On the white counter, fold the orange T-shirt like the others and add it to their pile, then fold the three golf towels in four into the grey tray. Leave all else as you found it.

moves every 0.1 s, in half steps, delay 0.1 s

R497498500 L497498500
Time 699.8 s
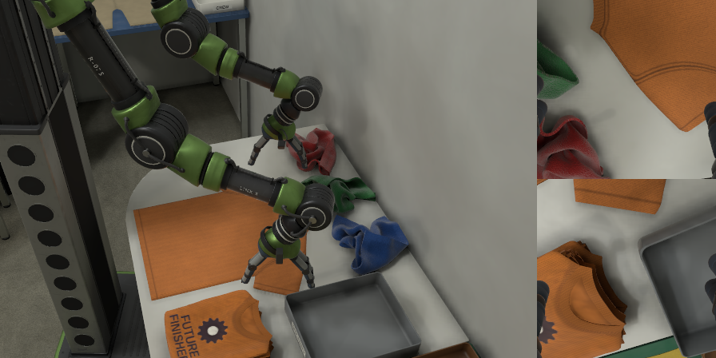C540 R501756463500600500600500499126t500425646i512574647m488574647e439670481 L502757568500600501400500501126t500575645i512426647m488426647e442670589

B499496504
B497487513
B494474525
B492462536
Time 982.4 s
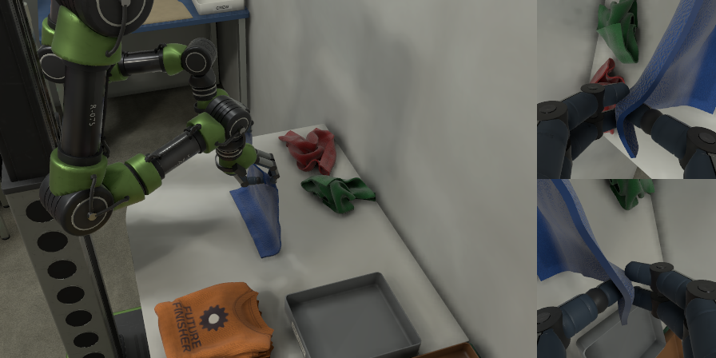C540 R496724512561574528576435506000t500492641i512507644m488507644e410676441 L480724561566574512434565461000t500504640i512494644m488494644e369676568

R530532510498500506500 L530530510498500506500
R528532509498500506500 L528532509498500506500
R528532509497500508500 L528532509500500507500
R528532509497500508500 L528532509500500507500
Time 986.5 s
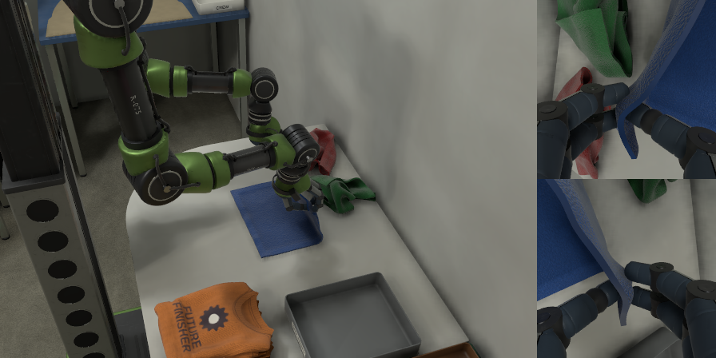C540 R522754520546586523587451510000t500492642i512507644m488507644e439680465 L506754569550586507423548458000t500504640i512494644m488494644e407680566

R485500493501500498500 L482500494501500498500
R479500491500500497500 L477500490502500497500
R473502489501500496500 L469502488504500495500
R467504487500500493500 L465506486504500495500
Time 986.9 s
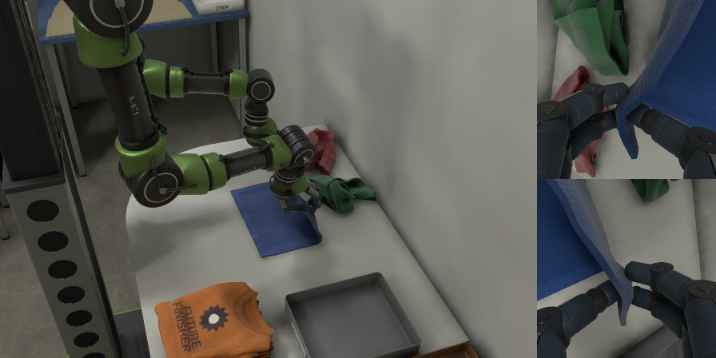C540 R520754519546586523586451510000t500492642i512507644m488507644e437681464 L504754568551586508424549458000t500504640i512494644m488494644e405681566

R463508486 L461508485504500495500
R463510486500502493500 L459510484504500495500
R463512486500502493500 L459512484504500495500
R463514486500500493500 L459512484503500492500
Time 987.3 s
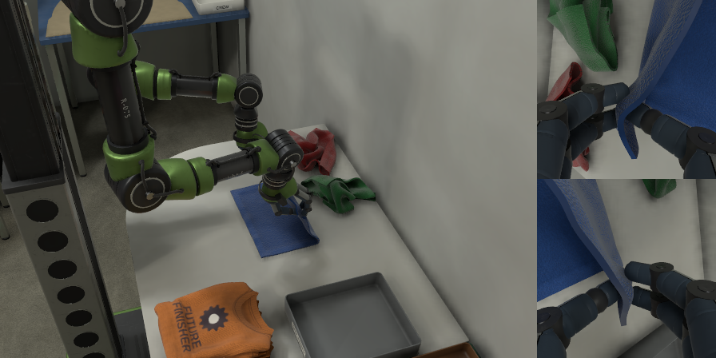C540 R514756517549584523585447510000t500492642i512507644m488507644e432681460 L498756566553584509425552459000t500504640i512494644m488494644e398681566

R463514486502500494500 L459516484503500492500
R461518485502500494500 L458518485503500492500
R459522484503500492500 L459522484502500494500
R461526485503500492500 L458526485502500494500
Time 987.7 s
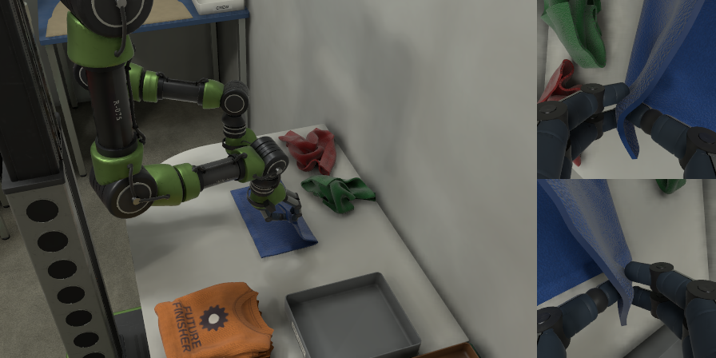C540 R508759515553582523583444509000t500492642i512507644m488507644e426681456 L491759564557582511427556460000t500504640i512494644m488494644e390680566

R461530485503500492500 L461530485502500494500
R464532488502500494500 L461532485502500494500
R464534488502500494500 L463532486500500493500
R466534489502500494500 L464534488500500493500
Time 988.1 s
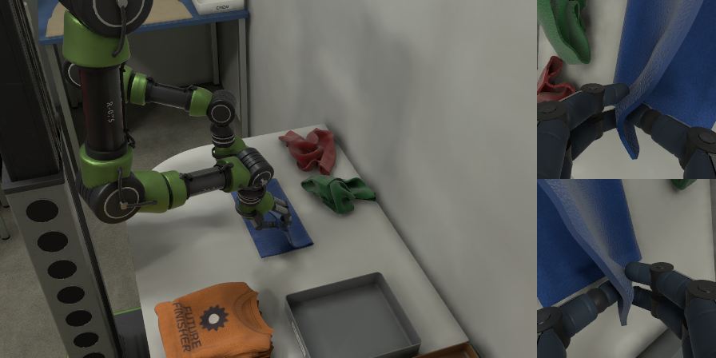C540 R502763513556579525580441508000t500492642i512507644m488507644e421680452 L485764561559580512429559461000t500504640i512494644m488494644e384680567

R466536489502500494500 L467536487500500493500
R469536488502500494500 L467538487502498494500
R470538490502500494500 L471538488503498492500
R473538489502500494500 L472538491502500494500
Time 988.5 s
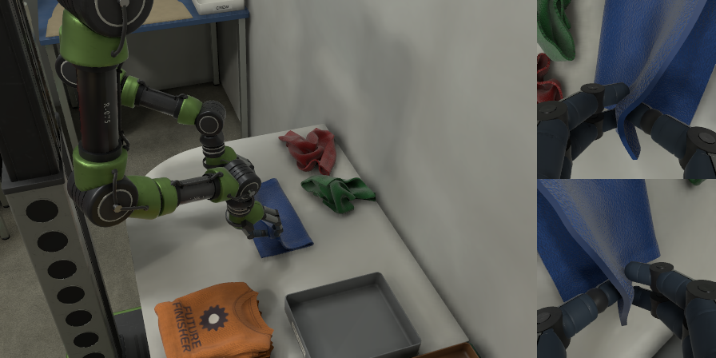C540 R497770511559577525578438508000t500492642i512507644m488507644e418679449 L480770559562577513432562461000t500504640i512494644m488494644e380679568

R476536492502500494500 L476536492502500494500
R480532493 L479534494501500496500
R485526493502500497500 L484526495501500496500
R491518495 L490518497
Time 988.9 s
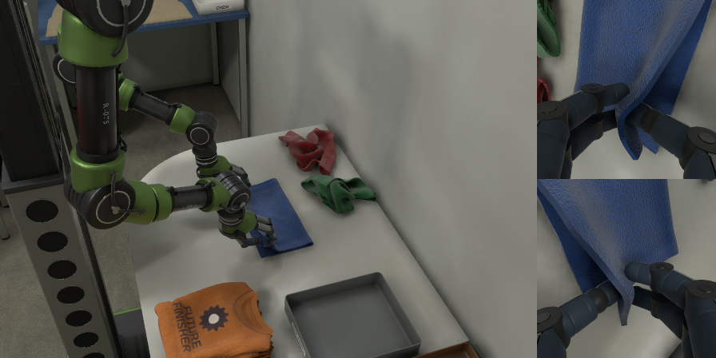C540 R493775510561575526576435507000t500492642i512507644m488507644e417679447 L476776558565575514434564462000t500504640i512494644m488494644e378678569

R494510498
hold
L498500499
hold
R498500499
hold
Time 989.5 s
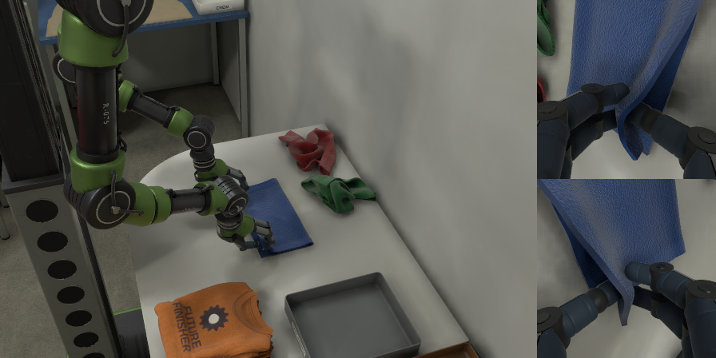C540 R493777510562574526576435506000t500492642i512507644m488507644e417679447 L475777558566574514434565462000t500504640i512494644m488494644e378678569

R500502500 L500500500
R502502501 L502502501
R504504501 L505504504
R506504502 L506506502
R506504502 L506504502
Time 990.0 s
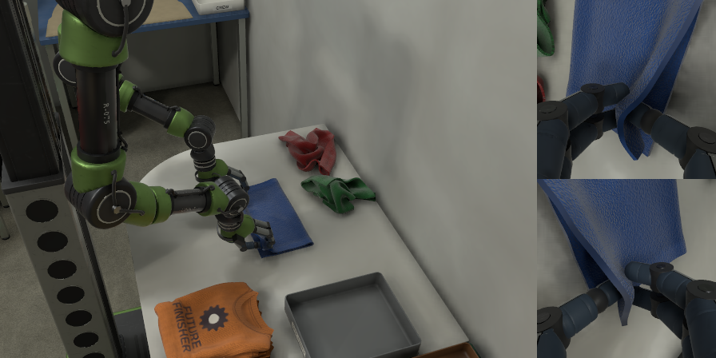C540 R493778510561574526576435506000t500492642i512507644m488507644e418679448 L476778558566574514434565462000t500504640i512494644m488494644e379679569

hold
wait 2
L497500500
hold
hold
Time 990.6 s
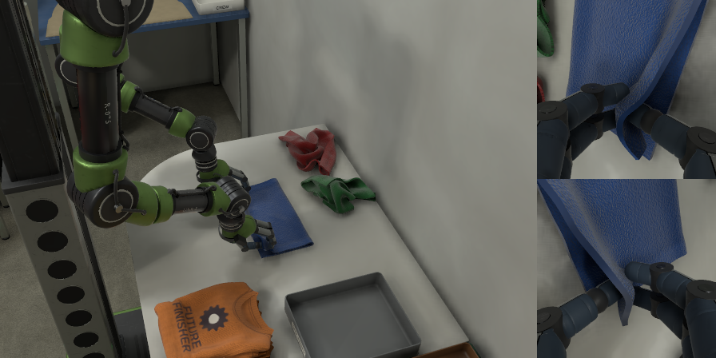C540 R494778510562574526576435506000t500492642i512507644m488507644e418679448 L477778558565574514434565462000t500504640i512494644m488494644e380679569

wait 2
Rt500522487 Lt500483490i500515492m500516492
Lt500485492i500514493m500514493
R498498499t500517491i500486494m500486493 Lt500487493i500512494m500513494
Rt500513494i500490495m500489495 L498498499t500496499i500505498m500505498
Rt500512495i500491496m500490496 Lt500508504i500495502m500495502
Rt500504499i500497499m500497499 Lt500512505i500492502m500492502
R497498500t500496502i500504501m500504501 L498498499t500513505i500492502m500492502
Rt500492504i500507502m500507502 Lt500507502
